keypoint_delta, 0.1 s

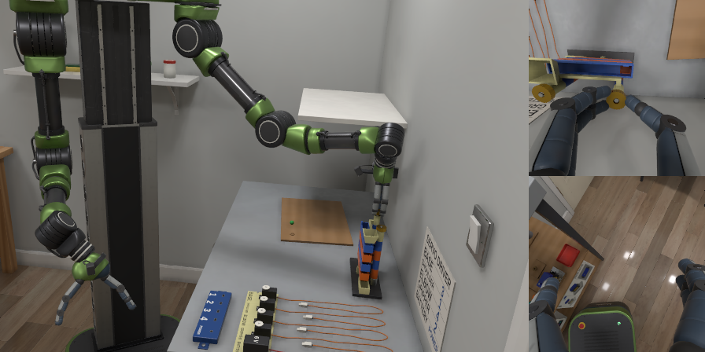R -380 747 1024, 21 87 -45, -90 0 -43, 126, tips 0 -88 137, 12 87 139, -12 87 139. L 372 552 1335, -1 100 -7, 18 7 98, 19, tips 0 19 145, 12 -17 146, -12 -17 146. Base. Camera 1556, 2 33 94, 100 -5 0

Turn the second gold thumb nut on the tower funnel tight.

R500500500t500500500i500500500m500500499 L505500498501498481485501527t500483492i500510495m500511496 B500500500
